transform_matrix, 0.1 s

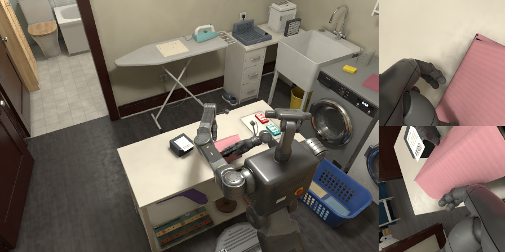R 349 21 988, -17 98 9, 61 17 -77, 80, tips 15 -1 125, 25 94 126, 6 94 125, -10 40 66, -21 39 60. L 540 8 907, -59 22 -78, -67 40 62, 64, tips 15 -7 125, 24 -86 125, 6 -87 125, -10 -40 66, -21 -39 59. Base. Camera -550 685 2209, 67 -31 -68, -44 -90 -2
right matrix: 0.773 0.611 -0.171 0.349 0.079 0.174 0.982 0.021 0.629 -0.773 0.086 0.988; gripper: 0.080; thumb: 0.015 -0.001 0.125; index: 0.025 0.094 0.126; middle: 0.006 0.094 0.125; ring: -0.010 0.040 0.066; little: -0.021 0.039 0.060
left matrix: -0.444 -0.673 -0.592 0.540 -0.892 0.396 0.219 0.008 0.087 0.625 -0.776 0.907; gripper: 0.064; thumb: 0.015 -0.007 0.125; index: 0.024 -0.086 0.125; middle: 0.006 -0.087 0.125; ring: -0.010 -0.040 0.066; little: -0.021 -0.039 0.059
base: 0.000 0.000 0.000

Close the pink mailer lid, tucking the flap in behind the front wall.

right matrix: 0.739 0.653 -0.164 0.345 0.075 0.162 0.984 0.019 0.669 -0.739 0.071 0.970; thumb: 0.015 -0.001 0.124; index: 0.024 0.094 0.125; middle: 0.006 0.094 0.126
left matrix: -0.445 -0.673 -0.590 0.536 -0.891 0.397 0.220 0.007 0.086 0.624 -0.777 0.897; thumb: 0.015 -0.008 0.125; index: 0.024 -0.087 0.125; ring: -0.010 -0.041 0.066; little: -0.022 -0.039 0.060
